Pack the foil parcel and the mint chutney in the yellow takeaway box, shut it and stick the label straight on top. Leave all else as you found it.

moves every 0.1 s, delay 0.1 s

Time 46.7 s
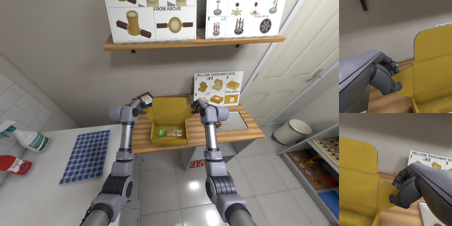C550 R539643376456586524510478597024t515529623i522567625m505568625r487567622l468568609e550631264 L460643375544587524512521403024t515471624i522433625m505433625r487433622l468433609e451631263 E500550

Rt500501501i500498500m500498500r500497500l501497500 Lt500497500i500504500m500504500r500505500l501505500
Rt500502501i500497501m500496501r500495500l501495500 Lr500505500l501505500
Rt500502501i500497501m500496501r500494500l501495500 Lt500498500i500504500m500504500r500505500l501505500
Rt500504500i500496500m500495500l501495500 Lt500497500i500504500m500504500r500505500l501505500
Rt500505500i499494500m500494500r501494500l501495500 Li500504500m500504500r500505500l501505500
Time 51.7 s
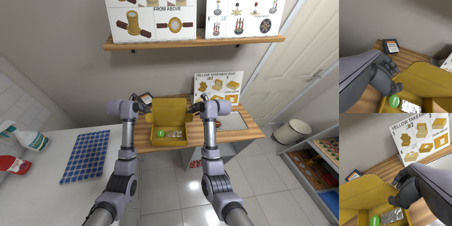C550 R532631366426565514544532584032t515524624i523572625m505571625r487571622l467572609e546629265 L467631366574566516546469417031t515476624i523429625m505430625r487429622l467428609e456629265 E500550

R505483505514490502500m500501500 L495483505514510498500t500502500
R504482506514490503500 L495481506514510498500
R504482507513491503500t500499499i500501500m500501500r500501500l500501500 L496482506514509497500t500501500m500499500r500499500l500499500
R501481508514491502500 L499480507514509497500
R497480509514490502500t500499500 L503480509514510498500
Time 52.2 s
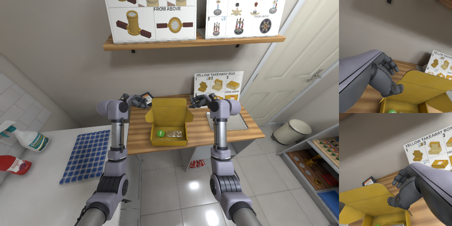C550 R534621370420558517527509596035t515522624i523572625m505572625r487573622l467573609e554629266 L465621369579558519529491405036t515478624i523428625m505428625r487428622l467427609e447630265 E500550

R492479509514490503500 L508479510514510498500
R490479509512492503500 L510480509512508498500
R493489505506496501500 L506489505506504499500
L502497502502501499500
hold
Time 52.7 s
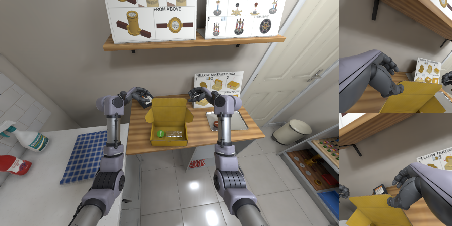C550 R530612374417553516513491599036t515521625i523572625m505572625r487573622l467573609e558626269 L469612373583553518516509402036t515479624i523428625m505427625r487427622l466427609e443627267 E500550

R501501500500500500500 L500500499500500500500
L500500500
R500500500
hold
hold
hold
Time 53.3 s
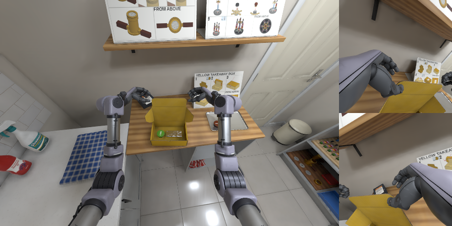C550 R530612374417553516513491599036t515521625i523572625m505572625r487573622l466573609e558626269 L469612373583552518516509402036t515479624i523428625m505427625r487427622l466427609e443627268 E500550

R499500500
hold
hold
R491506499 L509505499
R482511498t500501500i500499500m500499500r500499500l500499500 L518511499500501500500t500497500i500501500r500501500l500501500
R479513498501501501500t500504499 L521513499t500492499i500503500m500502500
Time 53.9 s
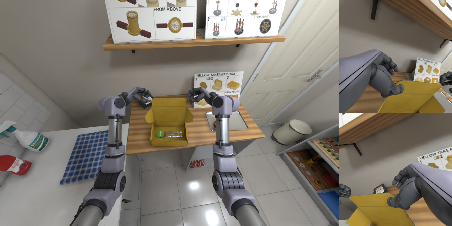C550 R528614373417553516513491599036t515521625i523572625m505572625r487573622l467573609e556626268 L471614373583552518516509402036t515479624i523428625m505427625r487427622l466427609e445627267 E500550

R481511499t500508499i500497500m500498500r501494500l501495500 L520512499t500498500i500502500m500503500r500503500l501503500
R484510500t500503500i500498500m500497500r500497500l501498500 L517510500t500497500i500504500m500505500r500505500l501505500
R488507501t500502500i500496500m500495500r500496500l501496500 L513508501t500502500i500501500m500502500
R493504501t500501500i500499500m500499500 L508504502t500496500i500502500
R497502500t501510498i500495499m500498499 Lt500501500m500501500
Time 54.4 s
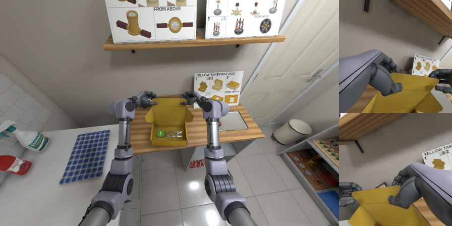C550 R519619373416552517514490598026t515527624i522568625m505568625r487567622l468568610e548629265 L480619373583552518515509402028t515474624i522432625m505431625r487433622l468432609e452629265 E500550

Rt500500501i500499500m500499500 Lt500500501m500501500
R500500500t500501500i500499500r500497500l501497500 Lt500494499i500504500m500503500r500505500l501504500
Rt500506498i500496499m500496499r500495500l501495500 Lt500500501i500501500m500501500r500501500l500502500
Rt500501500i500499500m500498500r500497500l501497500 Lt500498500i500503500m500504500r500504500l501504500
Rt499501501i500498501m500496501r500496500l501496500 Lt500497500i500504500m500505500r500505500l501505500
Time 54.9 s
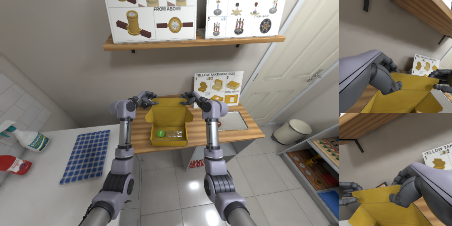C550 R519619373416552517514491598016t516533623i522564624m505565624r488564622l468564610e548629265 L480619373583552518515509402022t515471624i522435625m505434625r488435622l468435609e453629265 E500550

Ri500499501m500497501r500495500l501494500 Lt500495500l501505500
Rt500502500i500497500m500495500r500495500 Lt500496500i500504500m500505500r500505500l501506500
Rt500504500i500495500m500494500r501494500l501494500 Lt500496500i500504500m500505500r500505500l501506500
Rt500504500m500495500r500494500l501494500 Lt500496500i500504500m500505500r500505500l501506500
Rt500503500i500496500m500495500r501494500l501495500 Lt500496500i500505500m500505500r500505500l501505500
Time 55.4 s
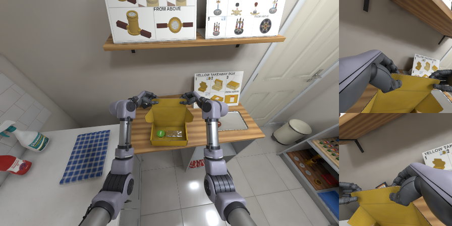C550 R519619373416552517514490598010t515535624i522561625m505559626r488556622l470557610e548629265 L480619373583552518515509402010t515466624i522441625m505442625r488443622l470444610e452629265 E500550

Rt500504500i500495500m500494500 Lt500496500i500505500m500505500r500505500
Rt500501500i500495500m500494500 Lt499500500i500505500m500505500
Rt500499500i500495500 Li500505500m500504500
Ri499495500 Lt501492497i500503498m500501499r500502499l500502499
Rt501510498i500497499m500498499r500498499l500498499 Lt502483494i500506497m500502498r500503499l500503499
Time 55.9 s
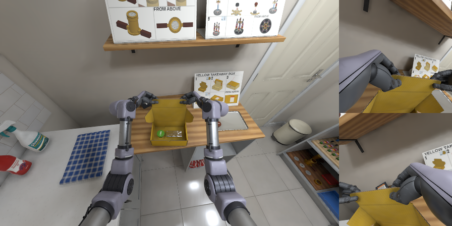C550 R519619373416552517514490598003t515535625i521554626m505552626r489552622l471553610e548629265 L480619373583552518515509402002t515465625i521448626m505448625r489448622l471447610e452629265 E500550

Rt502518494i500494497m500497498r500497499l500498499 Lt503477491i499507496m500503497r500504498
Rt503523491i499492495m500494496l500498499 Lt502479492m500504498
R500500499501500500500r500496498 L500500499501500500500i499509496
R501501496507497499500t502520492i499490495m500492496 L500501495508503500500
R501502492514495499500i499489496l500499500 L500502491514506501500
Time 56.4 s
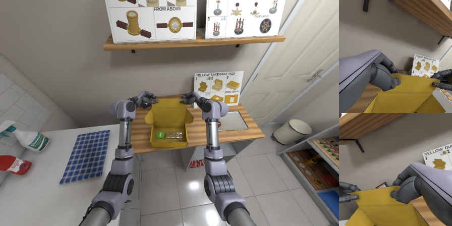C550 R519619373416552518514488598000t515540624i521553624m505552625r489551622l471552609e548629265 L480619373583552518514511402000t515461624i521447625m505448625r489449621l471448609e452629265 E500550

R501503489517494499500 L499503489517506501500t502482493
R501504489517493499500r500498499 L499504489517506501500
R500505490517493498500 L499505490517507502500i499512495r500501499
R500506490517494497500 L499506490517507503500
R500508489517494497500 L500508490517506503500
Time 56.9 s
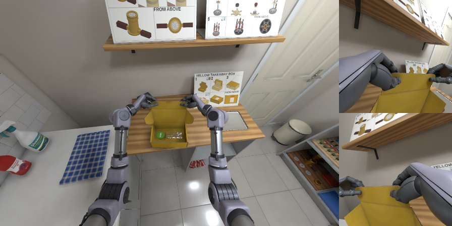C550 R519620368415548523501458591000t516540624i521554625m505551625r489549621l471551609e553636259 L480620368584548524502542409000t516460623i521445625m505448624r489451620l471450609e448636259 E500550

R500510489517493496500t500518493i499486494m500494497 L500510490517506503500t499484494i499514494
R500512490517493495500 L500511490517506505500
R500513491516494494500t498515494i499484493m500493497 L500512491516506506500
R499514491516494493500 L500514491516507507500t497487495i499517493
R499515490515494492500t498511496i499487495m500494497 L500515491516507508500t498490496i499513495m500504498
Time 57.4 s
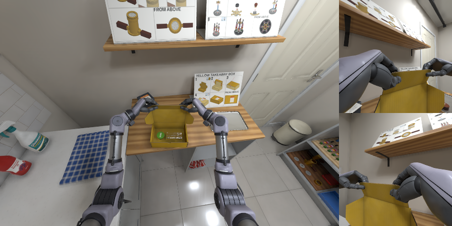C550 R519622364416546529488432572000t517542623i521556626m505552626r489549620l471551609e559640255 L480622363584546530488568428000t518458623i521444626m505448625r489451620l471450609e442640255 E500550

R499515489515494491500t500505498i500497499m500497498 L500514490516506509500t500496499i500504499m500502499
R500515488515494491500t501502500i500502501m500499500 L500514488515505509500t501499500i500498501m500501500
R500515487515495491500t501501499i500503501m500500499r500499499l500501500 L500515487515504509500t501498499i500497501m500500499r500501499l500499500
R499516487515496490500t500502499m500499499 L500515488515504509500i500499500m500501500l500499500
R500517491515497489500t500502499 L499516491515503510500i500499500
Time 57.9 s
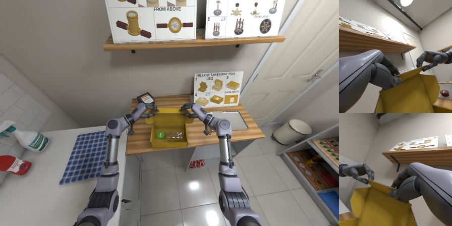C550 R519628358421549536470417547002t517539624i521557626m505555626r489552621l471552609e563641253 L480628358579550537470583453002t518461624i521443626m505446625r489448621l471449609e437641252 E500550

R501517495514498489500t500501499i500502500m500499500r500499499l500502500 L499516495514502511500t500498499i500498500m500501500r500501499l500499500
R502518497514499488500t500498499i501505499m500502499r500503499l499505500 L498517497514501512500t500501499i501495500m500498499r500498499l499495500
R502519497514499488500t500500499i500502499m500500498l499504500 L498518498514501512500t499499499i500498499m500500498r500499499l499497500
R501518499514500488500t499497500i500504499m500502498r500505499l499506500 L498517499514500513500t499501499i500497499m500498498r500496499l499494500
R501516501513502488500t498496500i500501500m500500498r500504499l499506500 L498515501513498513500t498501499i500499500m500500498r500497499l499495500
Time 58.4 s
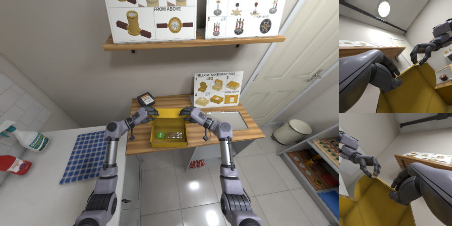C550 R520636357431552550451415521011t517536624i522562626m505562627r488559621l470556609e565643250 L480635357569552550452585478010t518464624i522439626m505439626r488443621l470445609e436642250 E500550

R501515501513503488500t498491500i500503500m500502497r499507499l499507500 L498515502513497512500t498506500i500497500m500498498r499493500l499493500
R501514501513504487500t498489500i500505500m500504497r499509500l498508500 L499514502514496512500t498510500i501495500m500495498r499492500l498492501
R500513502513505487500t499491500i501507499m500505497r499509501l498509500 L499512502513495512500t498513500i501492500m500493498r499488500l498491501
R501510500511505490500t500498501i500503500m500501499r500502501l499504500 L500510501511495511500t499507500i501492499r499494501l498492500
R506502494503505496500t500498501i500505500m500502500r500502501l499504500 L500505501505498505500t500502501m500497500
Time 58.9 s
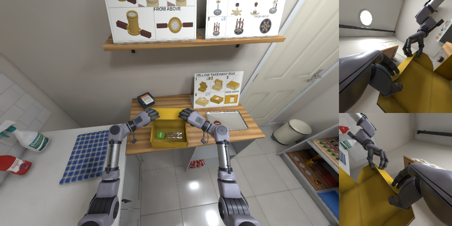C550 R521642358446551567435425505031t515524624i522569625m505571623r487570621l467568609e563645248 L478642358553551567435575495031t515476624i522431626m505430624r487430621l468433610e438645247 E500550

R511494488494505502500t500498500i500505499m500503500r500502500l499504500 L500500500498501498500r500501501
R515488486488505507500t500497500i500503499m500502501 L500497500493503495500i500499500r500501500
R518486486485504509500i500500501r500502500 L500495499491503493500t500498500i500498501m500497501r500501500
R522488493485504510500t500498500i500499501m500500501l500501500 L501493499489503492500t501493499i500501500m500499501
R524491501485504510500t500498500m500501501r500502500l500502500 L501493498489503492500t501492499i500503500m500500501
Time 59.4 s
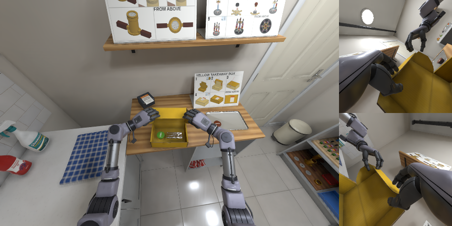C550 R529638352448558563442422523036t515522624i523574626m505573625r487572622l467573609e565649241 L478641358558552563439579491035t515476625i523425625m505426624r487430622l467430609e437644248 E500550

R526493508485504510500 L501492499489503491500t501493498m500502500r500501500l500501500
R526495512485505510500t500498500i500501500r500502500 L501493499489502491500t500496499i500504500m500502500
R524498513485505510500m500501500l500501500 L501493499490502492500i500504500m500502500r500502500l500502500
R521501514485504510500 L501493499492501493500t500499500
R516504513485504510500t500499500i500501500m500501500r500501500l500501500 L500494500493500495500t500499500m500501500r500502500l500502500
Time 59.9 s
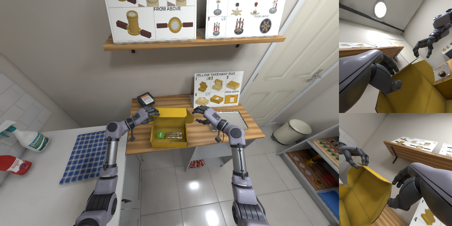C550 R542635357441563550460423550039t515520624i523574626m505574625r487574622l466575609e575645244 L479636356569553549451584477024t516467623i523429625m505428625r487432622l467431609e436643250 E500550

R511505511485505509500i500501500m500501500l500501500 L500496501494500496500t499508501m500503500r500499500l500499500
R509507511485505509500t500499500i500502500m500501500r500502500l500502500 L501496501495500496500i500502500
R508507512485504509500r500501500 L501495501495500496500r500498500
R509508512485504509500t500498500i500502500m500501500r500501500 L501495500495500496500l500499500
R509508512485505510500i500501500m500501500r500501500 L500495500494499496500
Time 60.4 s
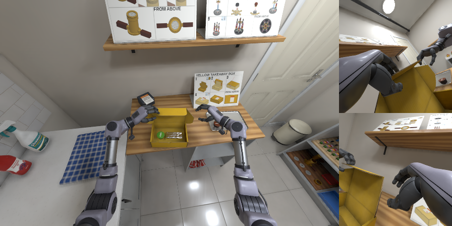C550 R547639363432564536477436573042t514519624i523576626m505575625r487576622l466577609e577641250 L480633357573552544458585468029t515475624i522431625m505431625r487431622l467431609e436642251 E500550

R509508512485505510500t501498500i500501500m500502500r500502500l500501500 L501496500494499496500
R508508512484505509500r500501500 L501496501495500496500t500501500i500500501m500499500r500499500l500499500
R507508512485505509500t500498500i500501500r500501500l500502500 L501495502495500496500
R504509511485504509500t500499500i500501500m500501500r500501500 L500495502494500496500
R500511512485504509500t500498500i500502500m500501500r500502500l500502500 L500494503492499495500i500500499
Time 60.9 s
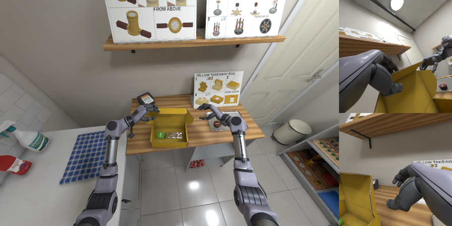C550 R551643369423559524495457590046t515516624i523577626m505577625r486577622l465578609e577636256 L480631357577551539465584459030t514476624i522431626m505430625r487430622l467430609e436642251 E500550

R493513513486504509500t500499500m500501500 L500492507490498494500
R484517513487504509500t500499500m500501500 L500490511488497492500
R478519513487504508500t500499500m500501500r500501500 L500490512487496492500
R484513508492503504500 L500494508491497495500
L500498503497499498500
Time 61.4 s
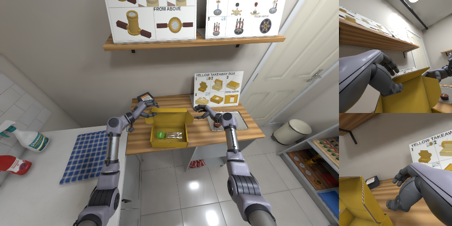C550 R544651375415551515506482598049t515515624i523579626m505579625r486579622l465579609e571630264 L480626361582548532478577441030t514476624i522431625m505430625r487430622l467429609e438640254 E500550

hold
R500500500500500500500
hold
L500500499i500501500m500501500r500502500l500502500
R500500496 L500501494501500500500i500499500m500499500r500503500l501503500
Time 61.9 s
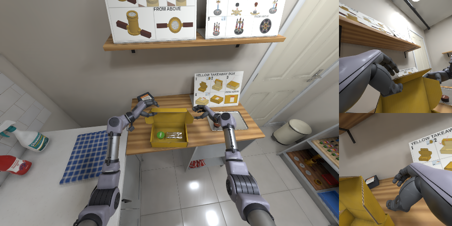C550 R544651375415551515506482598050t515514624i523579626m505579625r486580622l465579609e570630264 L480626361582548532478577440030t514476624i522431625m505430625r487430622l467429609e438640254 E500550

R500500493 L499501490503500500500t501494499i500503499m500501500
R500500494 L499502492t501500500i500501500l500501500
R500500498 Li500500501m500501500
Lt501493499i500503500m500502500
Lt500501501i500501500m500501500r500502500l500501500
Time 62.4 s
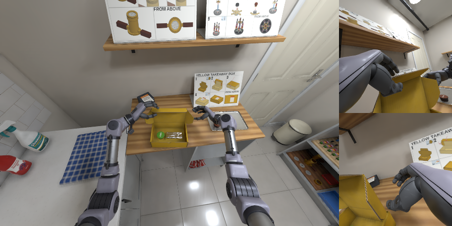C550 R544651374416551515506482598050t515514624i523579626m505579625r486580622l465579609e570632262 L480626359582547533478579442028t515475624i522432626m505431625r487433622l468432609e438642251 E500550

Lt499498501i500504500m500504500r500505500l501504500
Lt499499501i500504500m500504500r500505500
Lt500496500i500505500m500504500r500505500l501504500
Lt500495500i500505500m500504500r500505500l501504500
Lt500496500i500505500m500504500r500505500l501504500
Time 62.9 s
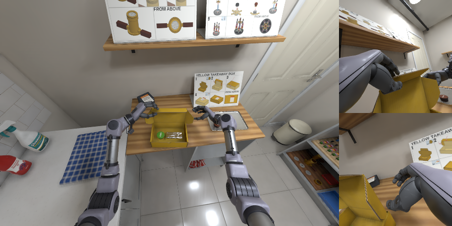C550 R544651373415551515506482598050t515514624i523579626m505579625r486580622l465579609e570632262 L480626359582547533478579442018t515470624i522438625m505436625r488439622l469437609e438642251 E500550

Lt500496500i500505500m500504500r500505500l501504500
Lt500495500i500505500m500504500r500506500l501504500
Lt500495500i500505500m500504500r500506500l501504500
Lt500495500i499505500m500504500l501504500
Lt500495500i500505500m500505500l501504500
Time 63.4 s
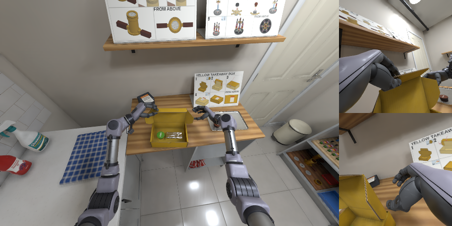C550 R544651374415551515506482598050t515514624i523579626m505579625r486580622l465579609e570632262 L480626359582547533478579442004t515463625i521445626m505443625r489447622l470443609e438642251 E500550

Lt500500499i500501499m500505500r500501499l501504500
Lt500500499m500505500
Lt501490497i499507498m500500499r500502499l501504500
Lt502479493i499512496m500502498l501504500
Lt503470488i499516494m500504497r500503499
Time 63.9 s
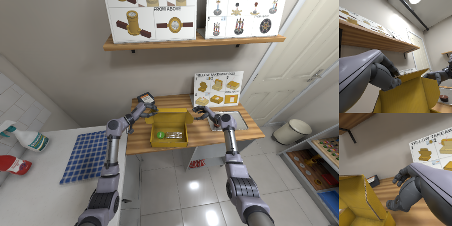C550 R544651374415551515506482598050t515514624i523579626m505579625r486580622l465579609e570632262 L480626359582547533478579442000t515462624i521447626m505447625r489448622l471449609e438642251 E500550

Lt504470487i499517493m500506497r500504498
Li499518492r500505498
Lt504473487
hold
Lm500506497
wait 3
R501500500
hold
hold
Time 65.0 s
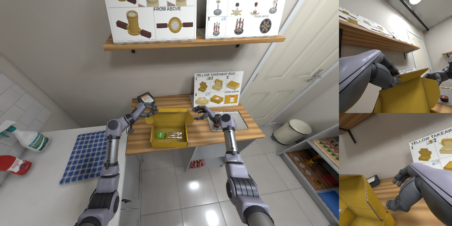C550 R544651374415551515506482598050t515514624i523579626m505579625r486580622l465579609e570632262 L480626359582546533479579442000t515460624i521447626m505447625r489448622l472451609e438642251 E500550

hold
R489500494
R478500487
R472502486
R473501490t500501500m500499500r500499500
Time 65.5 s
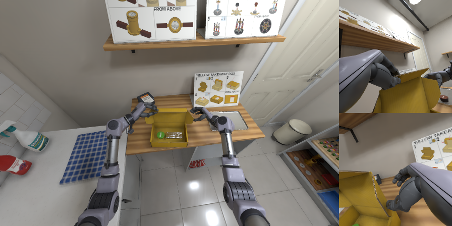C550 R538651370416551515507482598050t515514624i523579626m505579625r486580622l465579609e567635259 L480626359582546533479579442000t515460624i521447626m505447625r489448622l472451609e438642251 E500550

R474500494
R476500496t501502500i500498500m500498500r500498500l500498500
R478500497t501503500m500499500r500498500
R481501498t501508499i500495499m500498499r500496500l501496500
R484501499t502516498i499491499m500495499r500496500
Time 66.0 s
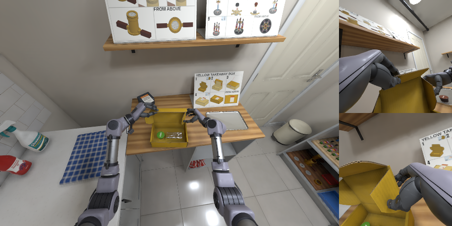C550 R525651367416551515506482598045t514517624i523577626m505577625r486578622l465578609e558639255 L480626359582546533479579442000t515460624i521447626m505447625r489448622l472451609e438642251 E500550

R487501500t502516497i499491498m500495499r501494500l501494500
R492500502t502506499i500497500m500498500 Lr500506497
R497500503t501502500i500496500m500497500r501494500l501494500
R499500503t501501500i500496500m500497500r500495500l501495500
R500500503t501500501i500498500
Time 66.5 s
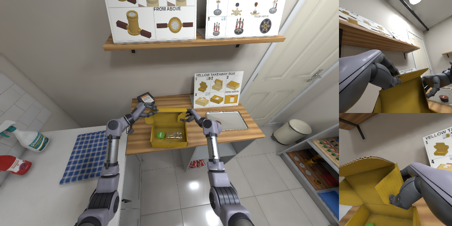C550 R521652368415551515506482598027t515528623i522569625m505572625r487569622l467570609e554639256 L480626359582546533479579442000t515460624i521447626m505447625r489449621l472451609e438642251 E500550

R500500503t501502500i500499500m500498500r500497500l501497500
R500500504i500499500
R500500504t500504500m500498501r500498500l500498500
R500500504i500498500m500499500r500498500
R500500503m500498500l500498500
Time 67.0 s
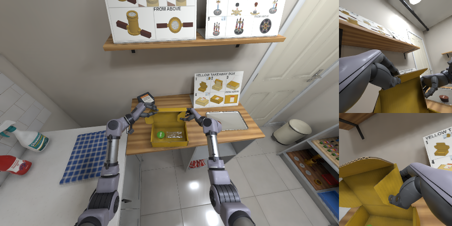C550 R521651370415551515506482598025t515528624i522567625m505569625r488565622l468566609e554638257 L480626359582546533479579442000t515460624i521447626m505447625r489449621l472451609e438642251 E500550

R500500503t500505499i500498500m500498500r500498500l500498500
R500500503i500498500m500498500r500498500l500498500
R500500503t500506499i500498500m500498500r500498500l500498500
Ri500498500r500498500
R500500501i500498500m500498500
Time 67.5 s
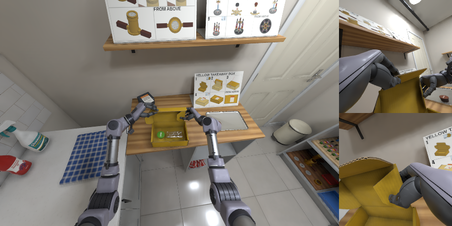C550 R521652371415551515506482598020t515530624i522564625m505566625r488562622l469563609e554636259 L480626359582546534479579442000t515460624i521447626m505447624r489449621l472451609e438642251 E500550

R500500501t501505499i500498500r500498500l500498500
Rt501505499i500498500m500498500 Lt503479491i499515494m500504498r500503499
R500500499t501506499i500498500r500498500 Lt501493498i500505499m500501500r500501500
R500500497t501507499i500497499m500498500l500499500 Lt500501500i500499500m500499500r500499500
R500500496t501508499i500496499r500498499l500499500 Ll500499500
